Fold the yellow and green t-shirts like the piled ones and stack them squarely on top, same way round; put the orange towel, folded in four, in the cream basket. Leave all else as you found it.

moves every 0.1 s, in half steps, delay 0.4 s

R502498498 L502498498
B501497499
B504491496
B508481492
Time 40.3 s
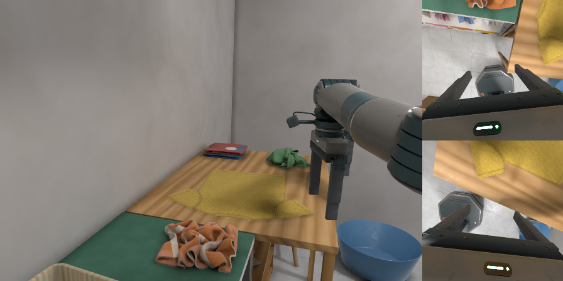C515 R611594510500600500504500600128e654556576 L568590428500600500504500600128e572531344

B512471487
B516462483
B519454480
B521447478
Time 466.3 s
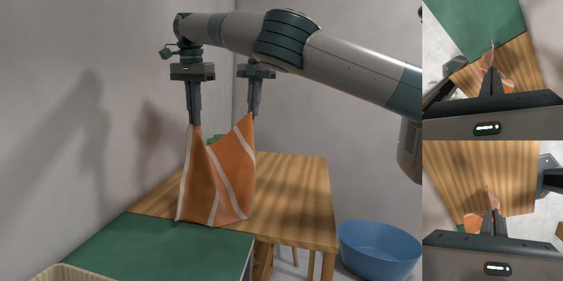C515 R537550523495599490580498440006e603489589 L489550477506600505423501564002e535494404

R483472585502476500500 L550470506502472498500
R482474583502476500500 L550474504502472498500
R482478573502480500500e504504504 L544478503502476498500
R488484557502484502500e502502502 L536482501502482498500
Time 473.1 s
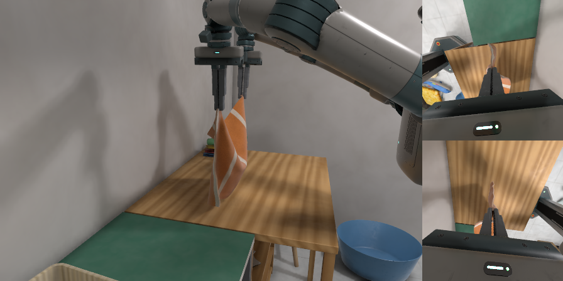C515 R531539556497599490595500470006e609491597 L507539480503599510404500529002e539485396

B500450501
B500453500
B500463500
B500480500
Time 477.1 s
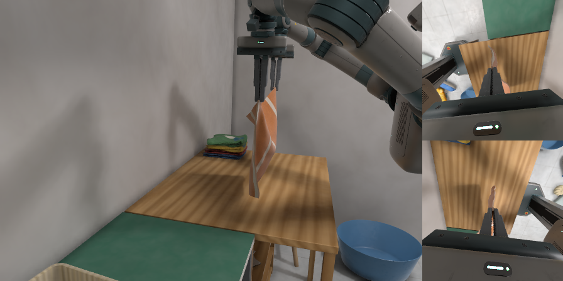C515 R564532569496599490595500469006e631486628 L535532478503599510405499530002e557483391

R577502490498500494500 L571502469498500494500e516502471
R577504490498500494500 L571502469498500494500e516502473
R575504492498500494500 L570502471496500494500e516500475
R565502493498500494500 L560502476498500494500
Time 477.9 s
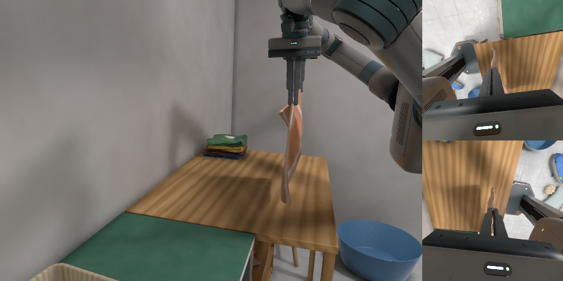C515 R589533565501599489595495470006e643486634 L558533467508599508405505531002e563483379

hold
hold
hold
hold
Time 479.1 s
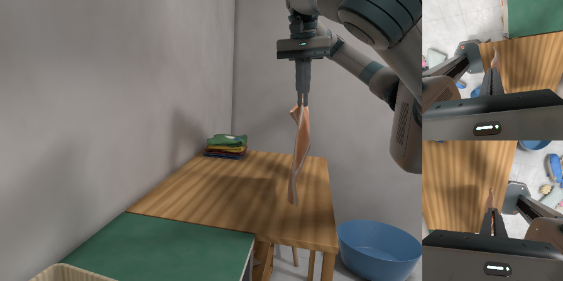C515 R595533565504599488595493470006e646487636 L563533465510599508405507531002e565483377

hold
hold
hold
hold
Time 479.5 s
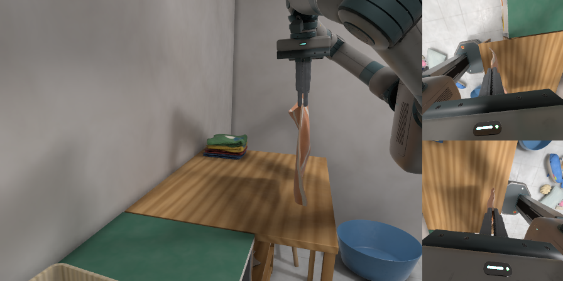C515 R595533565504599488595493470006e646487636 L563533465510599508405507531002e565483377

hold
hold
hold
hold
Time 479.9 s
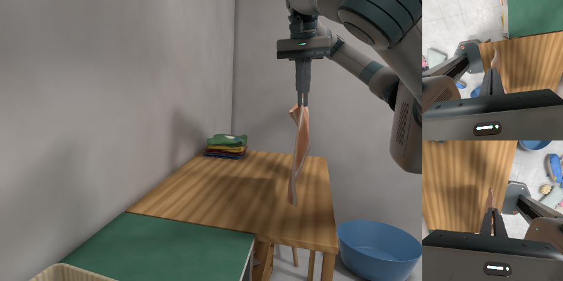C515 R595533565504599488595493470006e646487636 L563533465510599508405507531002e565483377

hold
hold
hold
hold
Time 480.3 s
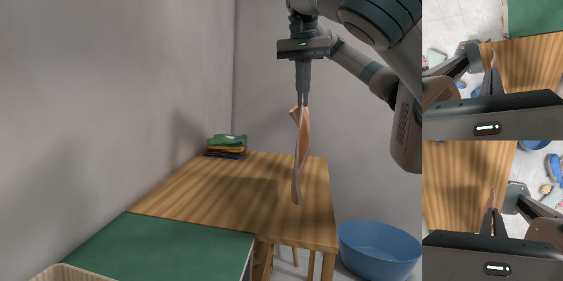C515 R595533565504599488595493470006e646487636 L563533465510599508405507531002e565483377

hold
hold
hold
hold
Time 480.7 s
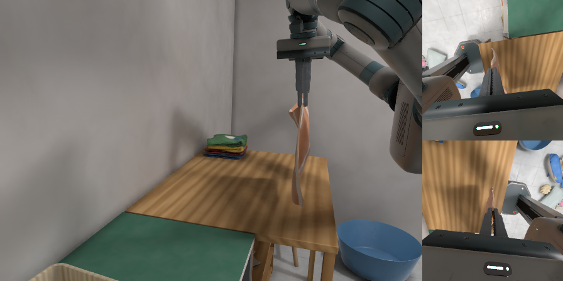C515 R595533565504599488595493470006e646487636 L563533465510599508405507531002e565483377

hold
hold
hold
hold
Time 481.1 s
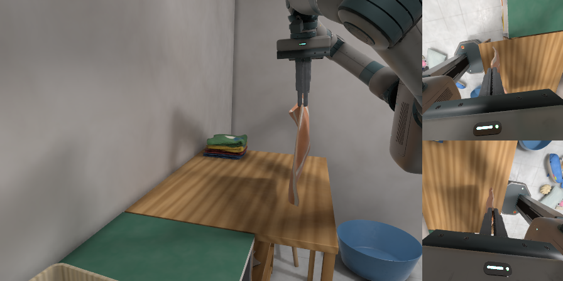C515 R595533565504599488595493470006e646487636 L563533465510599508405507531002e565483377

hold
hold
hold
hold
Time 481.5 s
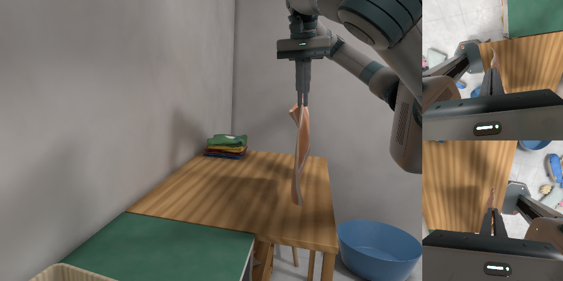C515 R595533565504599488595493470006e646487636 L563533465510599508405507531002e565483377

hold
hold
hold
hold
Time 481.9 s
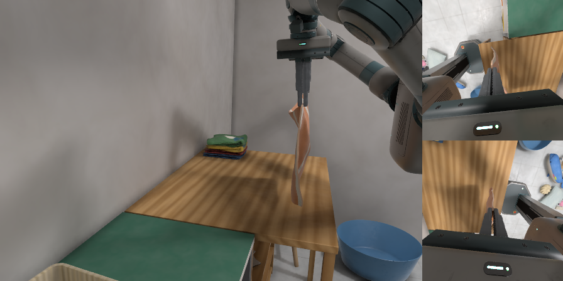C515 R595533565504599488595493470006e646487636 L563533465510599508405507531002e565483377

hold
hold
hold
hold
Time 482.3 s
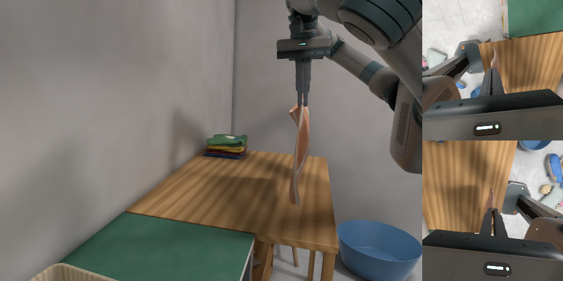C515 R595533565504599488595493470006e646487636 L563533465510599508405507531002e565483377

hold
hold
hold
hold
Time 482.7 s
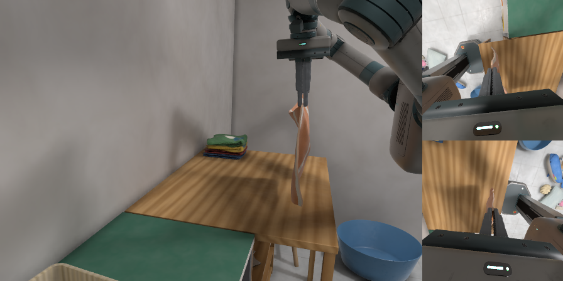C515 R595533565504599488595493470006e646487636 L563533465510599508405507531002e565483377

hold
hold
hold
hold
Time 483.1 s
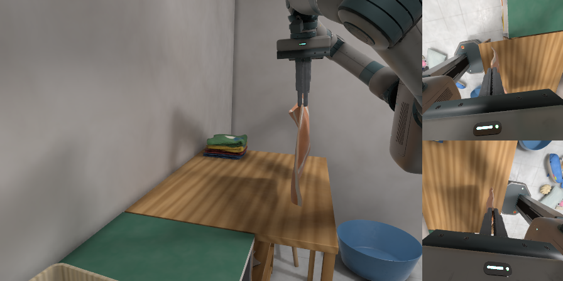C515 R595533565504599488595493470006e646487636 L563533465510599508405507531002e565483377

hold
R502500500 L502500498
R504502504 L500502494
R505504508498500502500 L501504490502500500500
R505506510 L499506488
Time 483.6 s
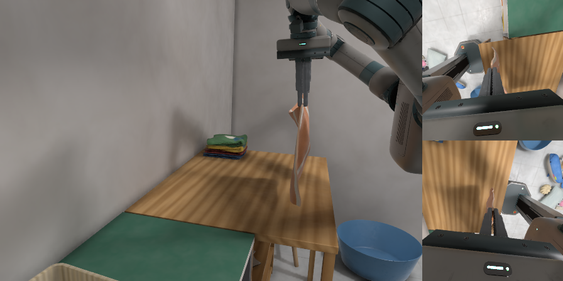C515 R595533565504599488595493470006e646487636 L563533465510599508405507531002e565483377

R507506511 L499506488
R505506510 L499506488
R505506510498500500500 L499506486
R505506510 L499506486502498500500
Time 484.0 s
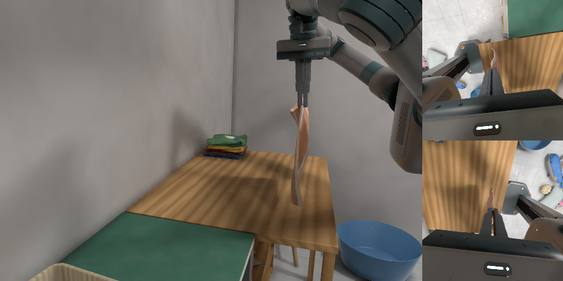C515 R595534566503599488595493470006e646487636 L562534464510599508405507531002e565484376

R505506512 L499506486
R507504511498500502500 L499506488
R507504511 L499506488502500498500
R505504510 L499506488
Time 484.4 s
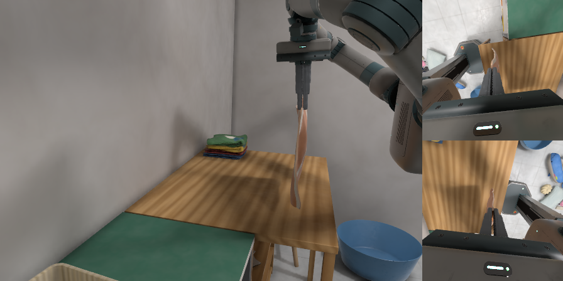C515 R595535568503599487595493470006e648489638 L562535462510599509405507531002e565485374

R505506512 L497506486
R505506512 L497506486
R502498498 L502498500
hold
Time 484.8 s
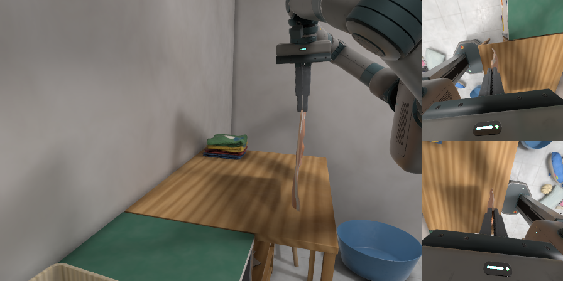C515 R596536569503599486595493470006e650491639 L562536461510599510405507530002e566487371

hold
R502496498500500500500
hold
hold
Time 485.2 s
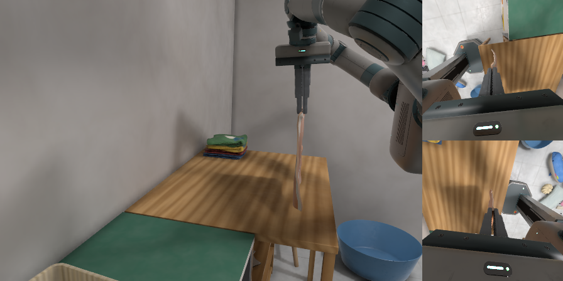C515 R596537570502599485595493470006e651492640 L561537459511599511405507531002e566489370

hold
hold
hold
hold
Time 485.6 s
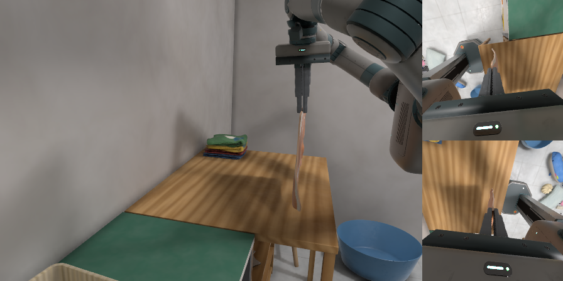C515 R596537570502599485595493470006e651492640 L561537460511599510405507531002e566488371

hold
hold
hold
hold
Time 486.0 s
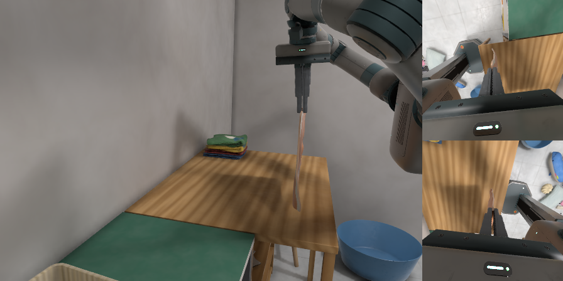C515 R596537570502599485595493470006e651492640 L561537460511599510405507531002e566488371

hold
hold
hold
hold
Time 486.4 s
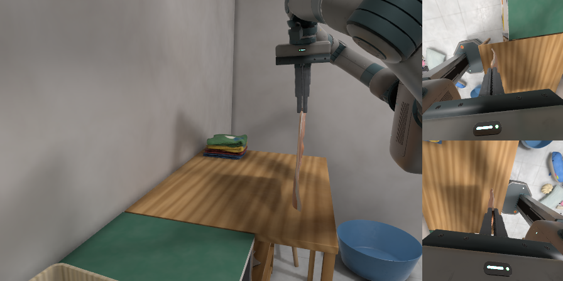C515 R596537570502599485595493470006e651492640 L561537460511599510405507531002e566488371

hold
hold
hold
R506514498 L506512500
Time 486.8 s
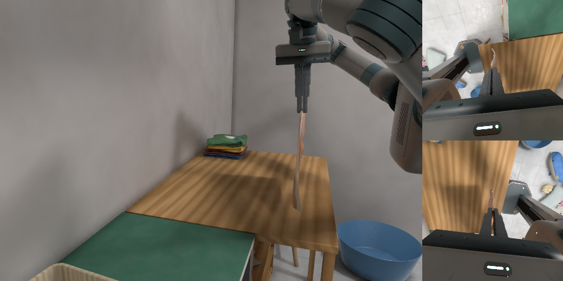C515 R596537570502599485595493470006e651492640 L561537460511599510405507531002e566488371

R510530499 L510528503
R512556501 L512554507
R510574503 L511574511
R504586504 L507586511500500502500e484530501
R498592504500498500500e495540512 L499592508
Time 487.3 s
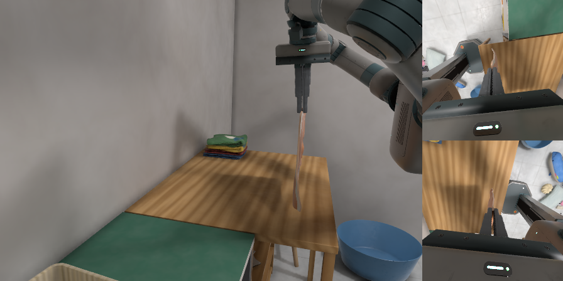C515 R596537570502599485595493470006e651492640 L561537460511599510405507531002e566489371

R485592507 L485590507
R475588508 L473588508
R463584511 L463584511500498500500
R455582513 L455582515
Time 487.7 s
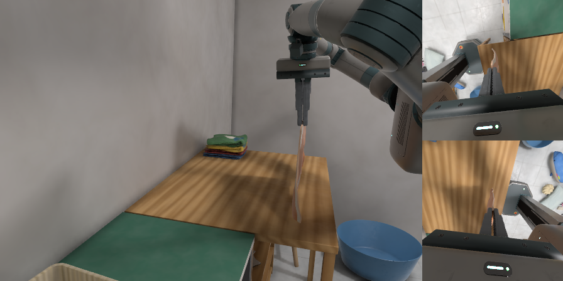C515 R597548570502599485595493470006e651498642 L563548462511599510405507531002e564493371

R451580514 L451580516
R449578516e468534498 L449578516e474536522
R446574518 L445576516e474534524
R442572520 L440572518e474534526
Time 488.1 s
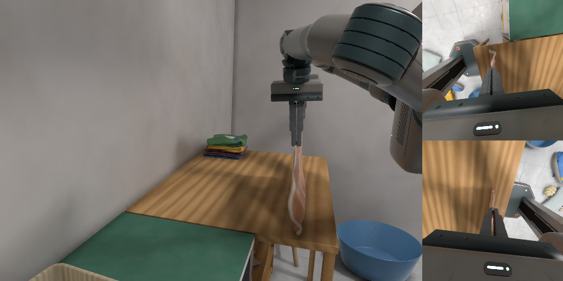C515 R594562572503599485595493471006e649504643 L559562463510599510405507531002e560499372

R438570519 L438570519e474532528
R436568519 L436566521
R434564521 L432564521
R432562521 L432562521
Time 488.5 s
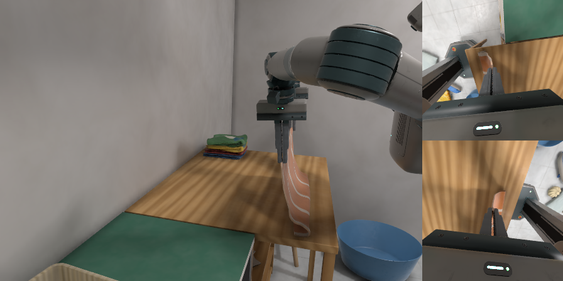C515 R585575574503599485595492471006e644510643 L551575466511599510405507530002e556505375

R430562523 L430560521
R430560523 L430560521
R430560523 L428560523
R430560523e450530476 L428560523
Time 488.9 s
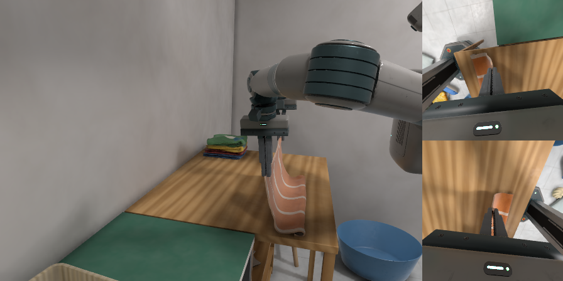C515 R575587577503599485595492471006e638515642 L540586469511599510405507530002e552510380

R428558523e450524474 L428558523
R428558523e448530472 L428558523
R428556523e448530470 L428556523
R428556523 L426554524
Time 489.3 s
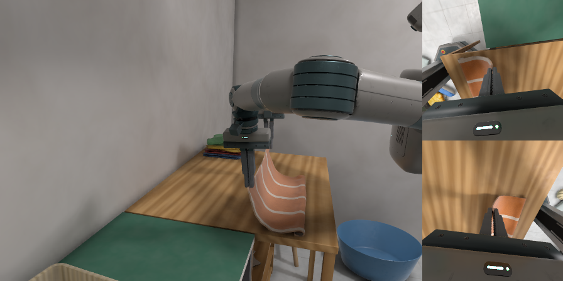C515 R563597581503599485595492471006e631521639 L529596473511599510405507530002e548516386

R426552524 L424552524
R422550524 L424550524e479536563
R420546524 L422546524e479532571
R420544526 L420544524
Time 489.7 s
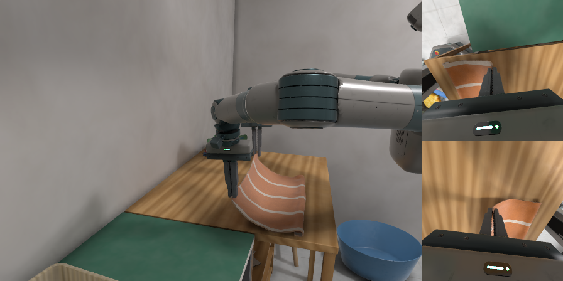C515 R551606585503599485595492471006e623525635 L517606477511599510405507530002e544521393

R418540526 L418538526
R420536526 L418536526
R430528523 L428528523
R444520518 L444520518
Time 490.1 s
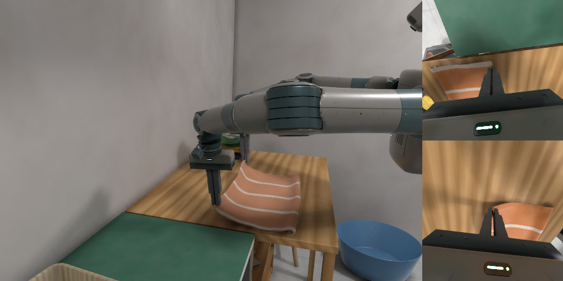C515 R539615588503599485595492471006e615530629 L504615481511599510405508530002e540527403

R465510509 L465510509
R484504505
hold
hold
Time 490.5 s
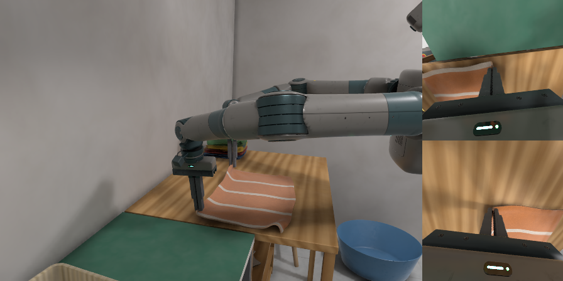C515 R527621592503599485595492471006e605536621 L493620484511599510405508530002e538533415

L502498500
hold
hold
hold
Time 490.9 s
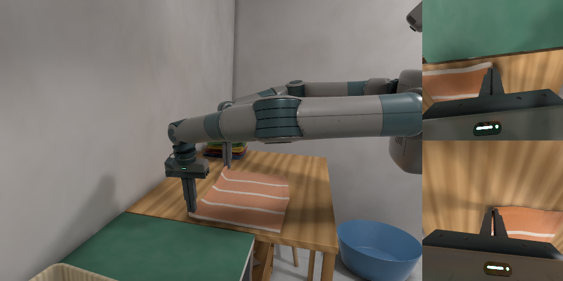C515 R521623594503599485595493471006e602537618 L487623486510599510405507530002e537534419

R506484498502502500500 L506486496
R510470497 L513472493500502502500
R523450492504502502500 L523454490
R535440489504502504500 L537442485502500504500
R547438484504500506500 L552442482502500506500
R558444482501500508500 L564446479503500508500
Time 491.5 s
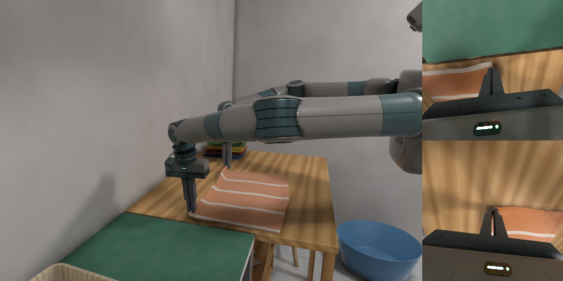C515 R521623594503599486595493471006e602537618 L487623486510599510405507530002e537534419

R564454479501500508500 L570456477503500508500
R568462477501500510500 L574462476503500508500e519468431
R570470477503500510500 L576470474503498510500e521470433
R574476476503500510500 L580476474503498510500e523476434
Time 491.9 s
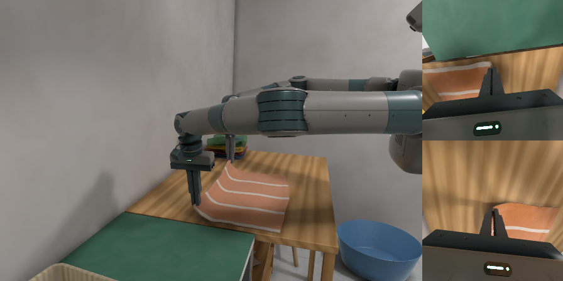C515 R525615593500599488595496470006e607532623 L491615484508599510405504531002e538529411

R574484476503502510500 L582482474503498510500e525480434
R576490476503502510500 L582490474503500510500
R576494476503502510500e554490532 L582494474503500510500
R576498476503500510500e552492530 L582498474503500510500
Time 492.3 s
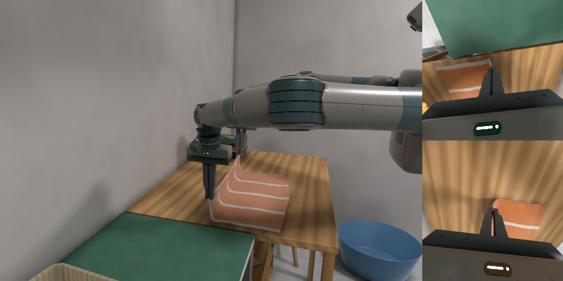C515 R535608589494599490595502470006e617527631 L502609481502599512405498531002e542523399

R574498476503500510500e550494528 L582498472505500510500
R574502474503500510500e544502523 L582502474505500510500
R574508476503500510500e543510521 L582510474505500510500
R574514476503500510500e543512521 L580516474503498510500
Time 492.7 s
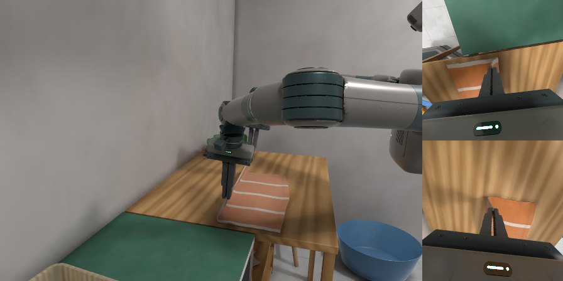C515 R546607586489599492595508469006e626525637 L513607477496599514405492530002e546520389

R572522475501500510500e543516521 L578522474503498510500
R570526475501500510500e539518519 L576526476503498510500
R568534477503500510500 L574532476503500510500
R566540479503500510500 L570540477503500510500
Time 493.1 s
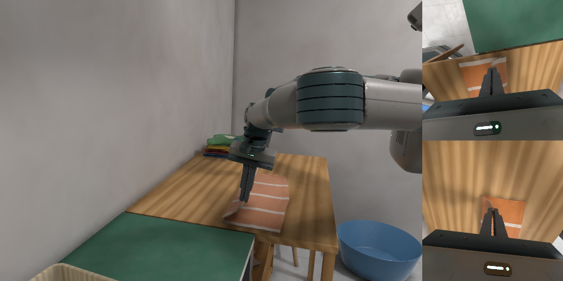C515 R559607582482598494594516469006e634524641 L528607472489598516406484530002e550520380

R560550480503500508500 L564550479503500510500
R549556484501502508500 L556556482503500508500
R537556487 L541556487502500506500
R523548492 L525548492
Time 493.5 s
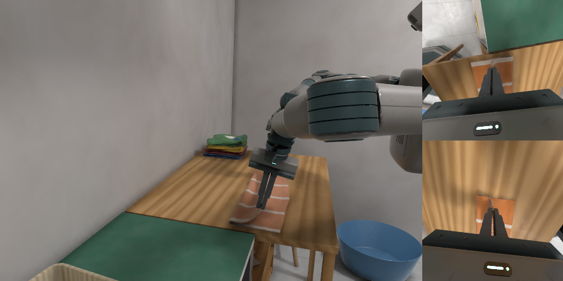C515 R570611578476597495593522469006e641527644 L540611469483597518407478528002e553523374

R512530497500500502500 L512532497
R506516498
hold
hold
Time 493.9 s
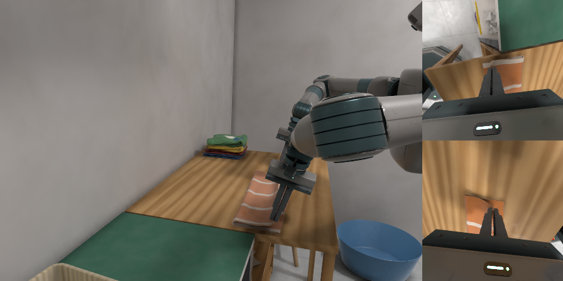C515 R578620576471596497591526469006e644534645 L549620466478596520408473528002e554530372

hold
R506498502502500502500 L506500502500500504500e493498510
R510500505504500504500e504496502 L510500507502498506500
R515502507506500504500e508498505 L513502511501498508500
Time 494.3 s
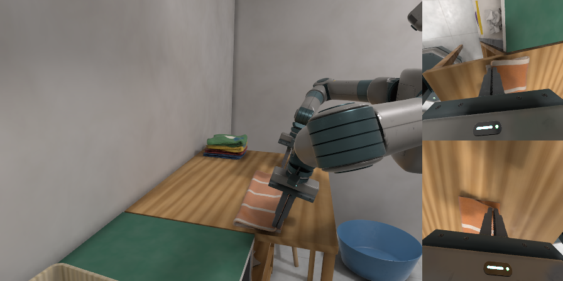C515 R580624575470595497591527469006e644536646 L550624465478596520408473528002e554534372

R515502509506500504500 L515500513499498508500
R512502507504500504500
hold
L504500502
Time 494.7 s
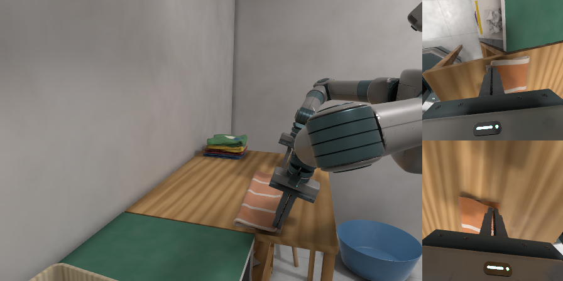C515 R580624575470595498591528469006e645537646 L551624466477595520408472528002e553534373

hold
hold
hold
hold
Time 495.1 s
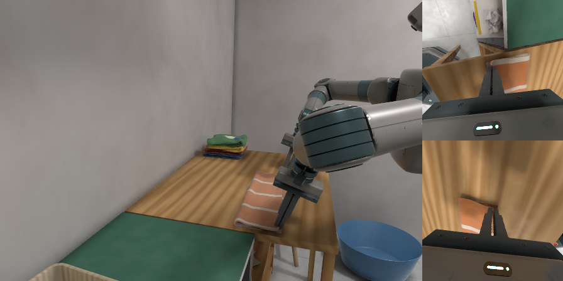C515 R582625577468595500590531470006e647537646 L552625467474595519409469527002e552535376

hold
R502498500
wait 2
R508496499498500496520 L506496496500500496522
R516494497499500492500 L514494495499500492500
R527492492497500488500 L523492492497500488500
R537494489495500484500 L531492490495502486500
R543494485493500481500 L535492489493502481500
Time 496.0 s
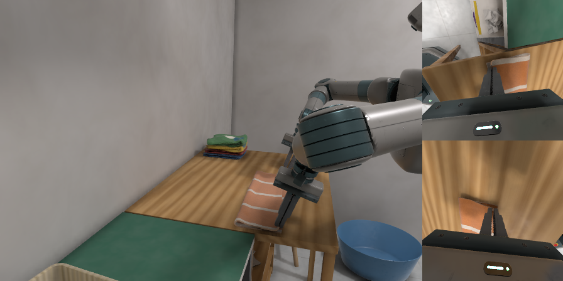C515 R582625577467594500590531470006e647537646 L553625468473595519409469527002e551535376

R543490485494498479500 L535490489493502481500
R539482485496498480500 L533484490493502481500
R531474486495496482500 L529476492493504483500
R523468486497496484500 L523468494493504485500
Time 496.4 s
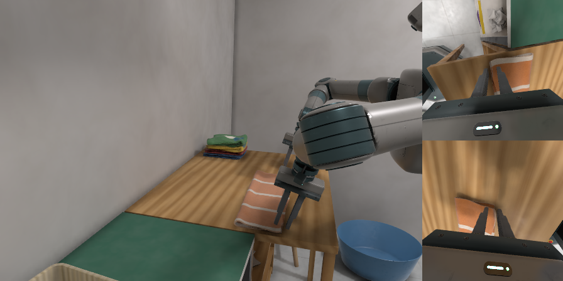C515 R585624576472596498592526469026e647536646 L555624467479596518407474528024e552533376

R517466489499494486500 L516464497493504487500e495464512
R511468491e484472495 L512468499495504490500
R507474492501496492500 L508472501496504494500
R504480494
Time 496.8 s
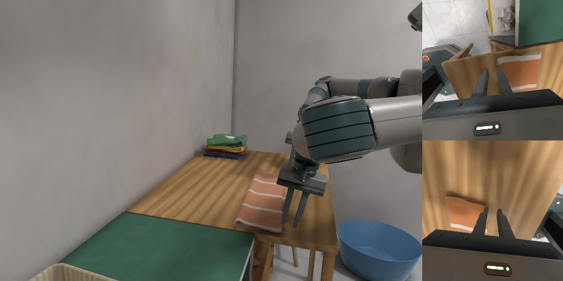C515 R591622574483598495594515470026e647533646 L560622465489598514406485530024e552531376

L504490498498502498500
hold
R502498500
hold
